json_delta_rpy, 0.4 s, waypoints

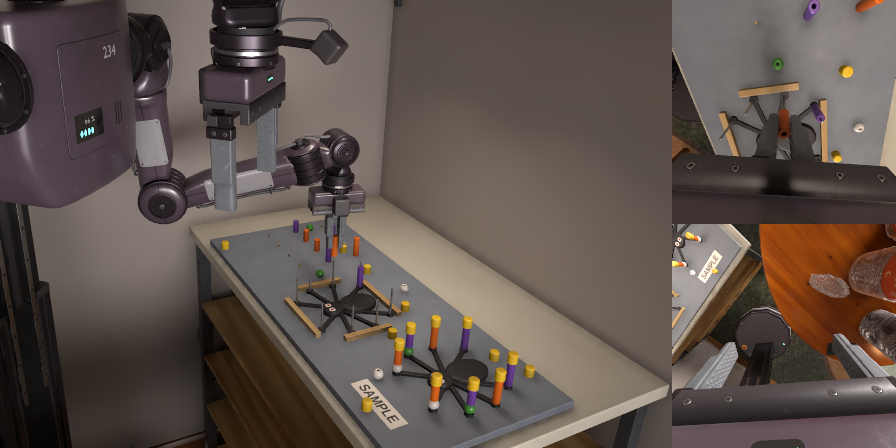R 454 -234 497, 0 0 -100, 0 -100 0, 110. L 406 405 128, 0 0 -100, 87 49 0, 12. Base. Camera 694 -865 745, -20 89 -40, 97 24 4

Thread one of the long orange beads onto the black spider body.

{"right": {"position": {"x": 0.1, "y": 0.9, "z": 0.2}, "rotation": {"roll": 0.0, "pitch": -0.1, "yaw": 0.0}}, "left": {"position": {"x": 2.9, "y": -3.4, "z": -6.0}, "rotation": {"roll": 0.0, "pitch": -0.3, "yaw": -0.1}, "grip": 0.00}, "base": {"forward": 0.1, "left": -0.2, "turn_left": 0.0}}
